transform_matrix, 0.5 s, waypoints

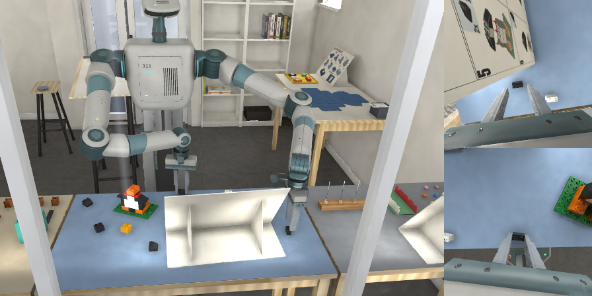R 349 74 31, 0 0 -100, -21 -98 0, 31. L 644 477 50, 0 0 -100, -100 6 0, 52. Base. Camera 1714 17 934, -88 15 -45, 15 99 3
right matrix: 0.979 -0.206 0.001 0.349 -0.206 -0.979 0.001 0.074 0.000 -0.001 -1.000 0.031; gripper: 0.031
left matrix: -0.059 -0.998 -0.004 0.644 -0.998 0.059 0.001 0.477 -0.001 0.004 -1.000 0.050; gripper: 0.052
base: 0.000 0.000 0.000

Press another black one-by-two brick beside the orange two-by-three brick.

right matrix: 0.703 -0.711 0.000 0.377 -0.711 -0.703 0.002 0.031 -0.002 -0.001 -1.000 0.107; gripper: 0.001
